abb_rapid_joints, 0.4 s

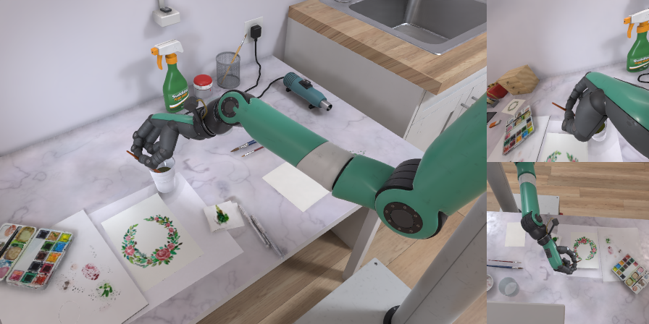R joints 77 9 86 37 -49 22, 375 -582 122, 79 1 -62, -5 -100 -8, 0, tips 24 46 133, 29 65 136, 9 54 90. Camera 548 33 721, -43 -56 -71, -80 60 1
MoveAbsJ [77.3,8.6,86.1,37.4,-48.7,22.5], vmax, fine, tool0;
g_MoveTo 0.0;
Set_thumb [24.4,46.4,133.2];
Set_index [28.6,65.5,135.9];
Set_middle [8.7,53.7,90.0];

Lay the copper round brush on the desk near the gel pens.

MoveAbsJ [76.1,9.1,91.7,33.6,-53.0,28.3], vmax, fine, tool0;
Set_thumb [25.1,52.3,130.4];
Set_index [29.4,59.6,132.6];
Set_middle [8.8,54.0,83.8];
